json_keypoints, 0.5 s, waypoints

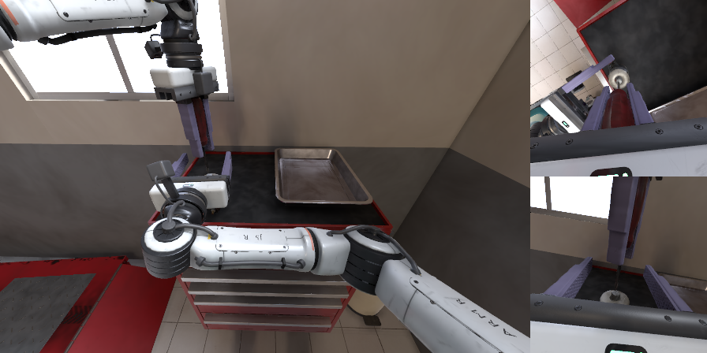R 560 162 177, 99 11 -1, 11 -99 0, 100. L 546 160 212, 0 0 -100, 94 -34 0, 32. Camera 159 2 392, 83 2 -56, 2 -100 0
{"right": {"points": [440.2, 148.9, 178.1, 553.0, 221.3, 177.3, 566.0, 102.4, 177.3]}, "left": {"points": [546.3, 159.8, 332.1, 570.6, 151.3, 212.1, 521.9, 168.9, 212.1]}}

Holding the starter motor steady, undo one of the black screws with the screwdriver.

{"right": {"points": [440.4, 148.2, 74.6, 553.3, 220.5, 73.7, 566.1, 101.5, 73.7]}, "left": {"points": [546.3, 159.8, 334.0, 556.3, 156.4, 214.0, 536.2, 163.7, 214.1]}}
